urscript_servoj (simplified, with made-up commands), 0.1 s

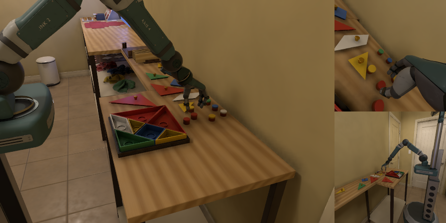R joints -7 44 98 1 0, 675 89 60, -1 0 -100, 99 12 -1, 43, tips 15 18 125, 21 75 126, 4 76 126. Torso joints 686. Base. Camera 266 -731 532, 29 83 -48, 94 -34 -1
servoj([-0.1194, 0.7678, 1.7163, 0.0193, -0.0006])
rq_move(141)
set_thumb([0.015, 0.018, 0.125])
set_index([0.021, 0.075, 0.126])
set_middle([0.004, 0.076, 0.126])
set_torso([0.686])
set_base([0.000, 0.000, 0.0000])

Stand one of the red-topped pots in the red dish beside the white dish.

servoj([-0.1200, 0.7703, 1.7201, 0.0044, 0.0044])
rq_move(143)
set_index([0.021, 0.076, 0.126])
set_base([0.000, 0.000, 0.0004])
